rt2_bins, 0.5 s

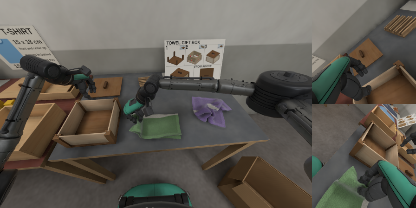R 423 76 63, 0 -10 -99, 2 99 -10, 4, tips 15 30 125, 24 48 125, 7 50 125, -10 42 57, -22 40 52. L 536 297 142, 0 0 -100, -100 -4 0, 32, tips 15 -23 124, 23 -71 125, 6 -71 125, -10 -40 66, -21 -39 59. Base. Head -3 40. Camera 141 -4 488, 67 -3 -74, -4 -100 1

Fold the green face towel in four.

0 127 51 146 140 128 127 255 128 128 128 128 128 128 128 128 128 128 129 127 128 128 128 128 128 128 128 128 128 168 128 128 128 128 128 128 128 128 128 128 128 128 128 128 128 128 128 128 128 128
